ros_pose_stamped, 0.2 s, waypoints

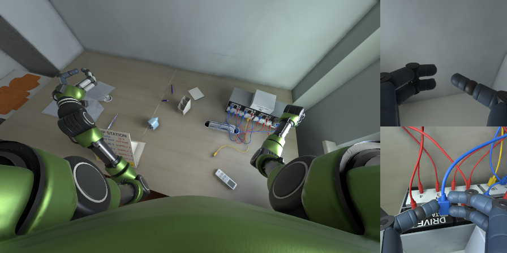R 528 -619 895, 28 3 -96, 34 93 13, 10, tips 0 -13 129, 12 14 130, -12 14 130. L 538 434 1347, 99 -10 13, 8 99 11, 19, tips 0 19 129, 12 -18 131, -12 -18 130. Base. Head 0 62. Camera 98 -1 1690, 47 0 -88, 0 -100 0
right_pose: {position: {x: 0.5277, y: -0.6185, z: 0.8950}, orientation: {x: 0.181, y: 0.973, z: 0.042, w: 0.137}}
right_gripper: {position: 0.0101}
right_thumb: {thumb_x: 0.0000, thumb_y: -0.0135, thumb_z: 0.1289}
right_index: {index_x: 0.0115, index_y: 0.0139, index_z: 0.1301}
right_middle: {middle_x: -0.0115, middle_y: 0.0137, middle_z: 0.1303}
left_pose: {position: {x: 0.5384, y: 0.4339, z: 1.3466}, orientation: {x: 0.070, y: 0.655, z: 0.006, w: 0.752}}
left_gripper: {position: 0.0195}
left_thumb: {thumb_x: 0.0000, thumb_y: 0.0189, thumb_z: 0.1294}
left_index: {index_x: 0.0115, index_y: -0.0177, index_z: 0.1305}
left_middle: {middle_x: -0.0115, middle_y: -0.0175, middle_z: 0.1302}
base: {forward: 0.0000, left: 0.0000, turn_left: 0.000}
head: {pan: -0.001, tilt: 1.081}

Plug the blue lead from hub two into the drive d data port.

right_pose: {position: {x: 0.5302, y: -0.6270, z: 0.8604}, orientation: {x: 0.164, y: 0.979, z: 0.032, w: 0.119}}
right_gripper: {position: 0.0000}
right_thumb: {thumb_x: 0.0000, thumb_y: -0.0051, thumb_z: 0.1250}
right_index: {index_x: 0.0115, index_y: 0.0050, index_z: 0.1251}
right_middle: {middle_x: -0.0115, middle_y: 0.0058, middle_z: 0.1262}
left_pose: {position: {x: 0.5380, y: 0.4343, z: 1.3466}, orientation: {x: 0.069, y: 0.655, z: 0.006, w: 0.753}}
left_gripper: {position: 0.0196}
left_thumb: {thumb_x: 0.0000, thumb_y: 0.0195, thumb_z: 0.1294}
left_index: {index_x: 0.0115, index_y: -0.0178, index_z: 0.1305}
left_middle: {middle_x: -0.0115, middle_y: -0.0180, middle_z: 0.1302}
base: {forward: -0.0001, left: 0.0001, turn_left: 0.000}
head: {pan: -0.002, tilt: 1.081}
